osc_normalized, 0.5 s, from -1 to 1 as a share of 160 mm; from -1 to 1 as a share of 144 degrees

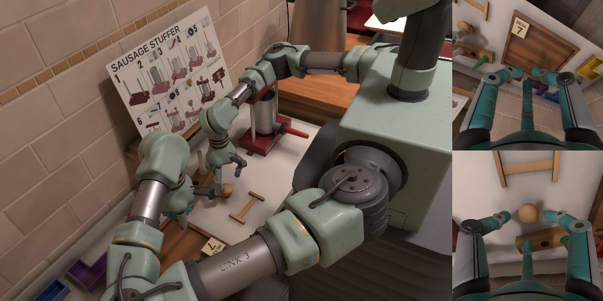R 472 -18 92, -1 -1 -100, 68 73 -1, 65, tips 0 -40 147, 35 20 147, -35 20 147. L 409 259 256, 13 -8 -99, -77 62 -15, 17, tips 0 17 146, 14 -9 146, -14 -8 146. Base. Camera 1 602 921, 43 -60 -68, -85 -51 -10

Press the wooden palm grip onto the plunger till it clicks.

[0.005, 0.008, -0.012, -0.001, -0.003, 0.002, 0.09, 0.000, 0.000, 0.000, 0.000, 0.000, 0.000, 0.000, 0.000, 0.000, 0.000, 0.000, 0.000, 0.000, 0.000, 0.000, 0.77, 0.000, 0.000, 0.000, 0.000, 0.000, 0.000, 0.000, 0.000, 0.000, 0.000, 0.000, 0.000]
